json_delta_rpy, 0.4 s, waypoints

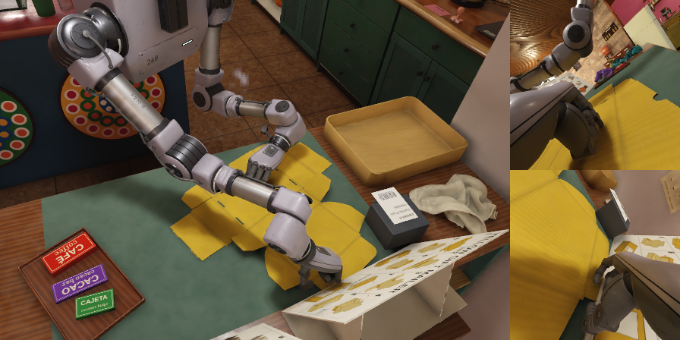R 686 -121 11, 29 -19 -94, 45 89 -5, 22, tips 16 20 108, 23 70 111, 5 44 74, -11 40 66, -27 38 60. L 348 20 14, 1 -52 -85, -1 85 -52, 0, tips 21 -44 80, 20 -45 124, 5 -44 74, -11 -40 66, -27 -38 60. Base. Camera 809 -614 888, -40 57 -72, 79 62 5

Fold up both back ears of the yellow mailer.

{"right": {"position": {"x": -3.7, "y": -5.6, "z": -13.5}, "rotation": {"roll": -1.0, "pitch": 0.8, "yaw": -0.4}, "grip": 0.24, "thumb": {"thumb_x": -0.3, "thumb_y": -0.3, "thumb_z": 0.2}, "index": {"index_x": 0.9, "index_y": 3.8, "index_z": -0.1}, "middle": {"middle_x": 0.0, "middle_y": 0.0, "middle_z": 0.1}, "ring": {"ring_x": -0.1, "ring_y": 0.0, "ring_z": 0.1}, "little": {"little_x": -0.1, "little_y": 0.0, "little_z": 0.1}}, "left": {"position": {"x": 0.7, "y": 3.4, "z": -6.9}, "rotation": {"roll": 0.7, "pitch": -0.1, "yaw": 0.0}, "thumb": {"thumb_x": 0.5, "thumb_y": -0.6, "thumb_z": 0.6}, "index": {"index_x": -0.8, "index_y": 12.1, "index_z": -6.2}, "middle": {"middle_x": 0.0, "middle_y": 0.0, "middle_z": -0.1}, "ring": {"ring_x": 0.1, "ring_y": 0.0, "ring_z": -0.1}, "little": {"little_x": 0.0, "little_y": 0.1, "little_z": 0.7}}, "base": {"forward": 0.1, "left": 0.0, "turn_left": 0.0}}
